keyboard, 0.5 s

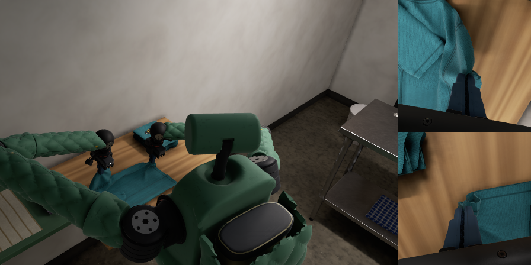R -76 1282 1460, -11 99 9, 73 14 -67, 2. L -296 1208 1262, -11 99 10, -73 -15 67, 2. Camera 2153, 8 59 80, 99 -13 0

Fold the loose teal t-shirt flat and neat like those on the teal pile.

R> d13 r1 s12 i5 j6 x2 L> d39 r4 s36 i5 j6 x2
